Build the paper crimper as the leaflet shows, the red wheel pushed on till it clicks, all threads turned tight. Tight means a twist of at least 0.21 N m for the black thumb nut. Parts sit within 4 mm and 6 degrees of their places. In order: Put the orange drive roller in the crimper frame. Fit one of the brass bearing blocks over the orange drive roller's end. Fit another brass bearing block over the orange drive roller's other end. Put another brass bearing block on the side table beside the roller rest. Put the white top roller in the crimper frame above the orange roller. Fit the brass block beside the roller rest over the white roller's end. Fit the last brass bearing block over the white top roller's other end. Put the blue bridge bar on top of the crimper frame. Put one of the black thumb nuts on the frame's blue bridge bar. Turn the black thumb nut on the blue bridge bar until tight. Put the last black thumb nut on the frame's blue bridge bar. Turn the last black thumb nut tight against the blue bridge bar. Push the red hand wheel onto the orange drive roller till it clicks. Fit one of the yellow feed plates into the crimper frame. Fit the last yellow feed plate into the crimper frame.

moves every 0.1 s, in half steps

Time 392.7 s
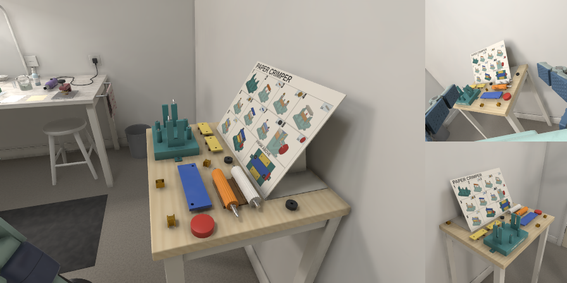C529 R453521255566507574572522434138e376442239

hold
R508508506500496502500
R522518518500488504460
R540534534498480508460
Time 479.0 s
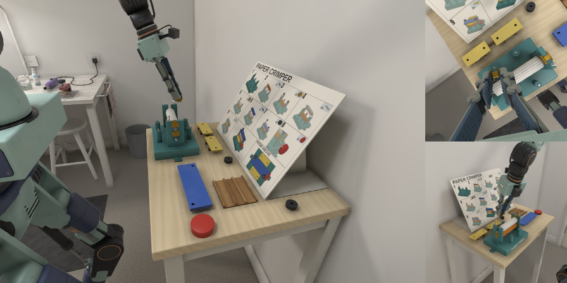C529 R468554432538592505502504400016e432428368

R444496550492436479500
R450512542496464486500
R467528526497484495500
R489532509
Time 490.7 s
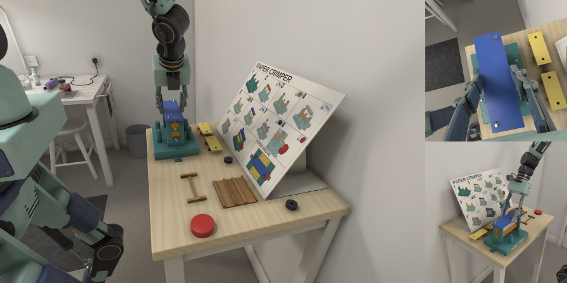C529 R467564421487586549596500527053e440430355

R500506500
hold
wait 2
R500502500500498500511
hold
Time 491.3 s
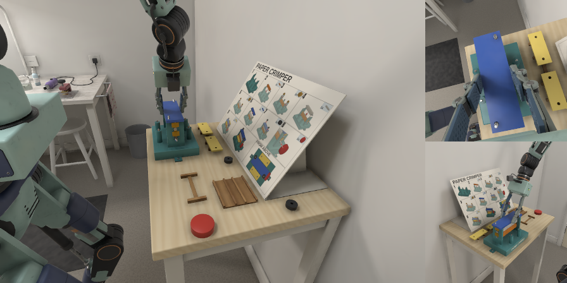C529 R467564421486586549596500527053e441430355

R500502500500500500500
hold
hold
hold
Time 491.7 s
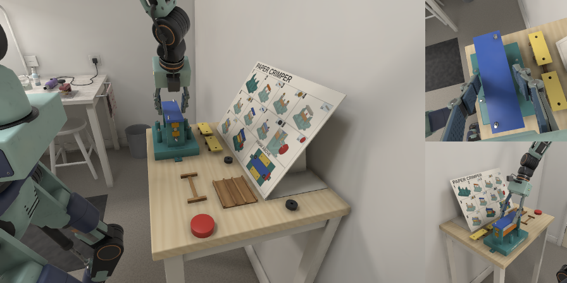C529 R467564421486586549596500527064e441430355

R500490500500498500500
R502466499497492495500
R518450489494478486500
R550452471488450469500
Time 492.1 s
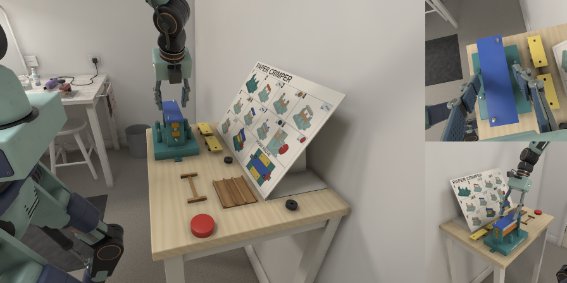C529 R469558420487588547594495535064e435427356

R583472451483426459478
R601498440478416460500
R604524437477416464500
R606544437478416469500
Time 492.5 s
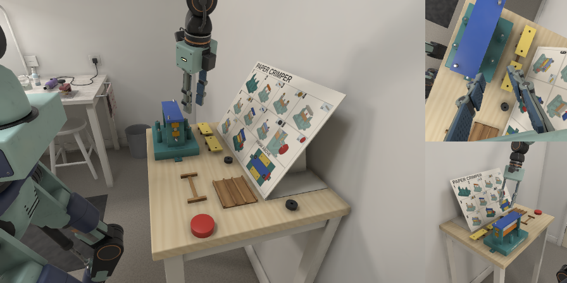C529 R489556408492596527553482583042e439429357

R598558443478420475500
R589574447477422479500
R576584456480430484500
R555586468483444489500
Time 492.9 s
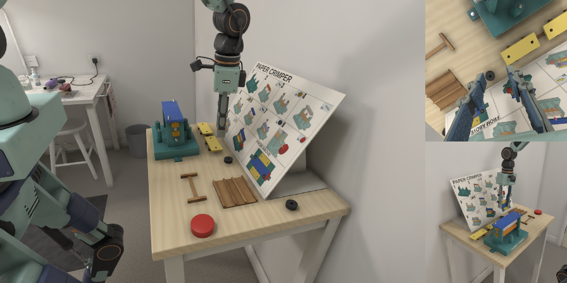C529 R509571397497600508496492600042e455442361

R533578479486460492500
R515562490491476495500
R505542497497486497500
R502518501499494498500
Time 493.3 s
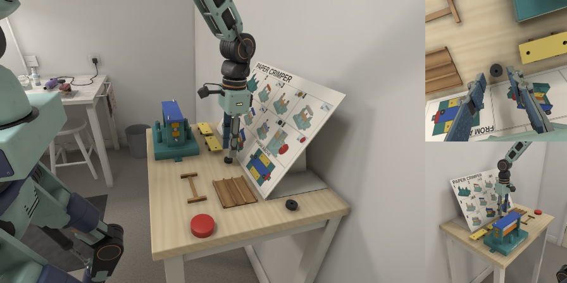C529 R514585394499600500473499596042e463450364

R498504501
hold
hold
R500520500
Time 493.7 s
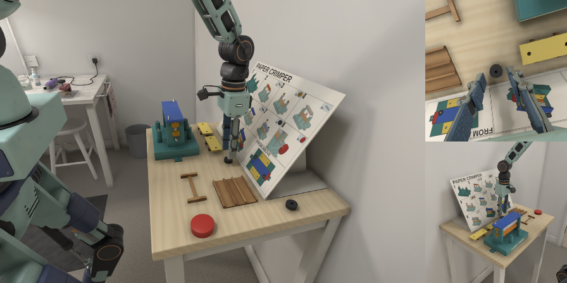C529 R514585394500600500473500596042e463450365

R498538499
R500538500
R500526500
R500512500
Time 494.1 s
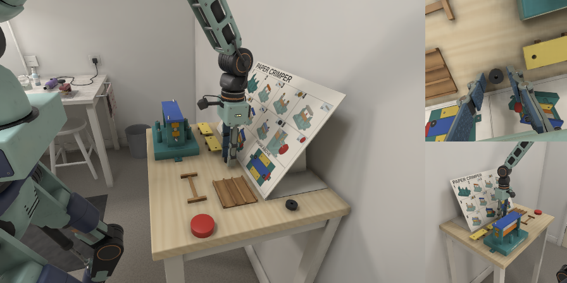C529 R514592394499600500473500596042e466455366

hold
hold
R500500500500500500479
hold
hold
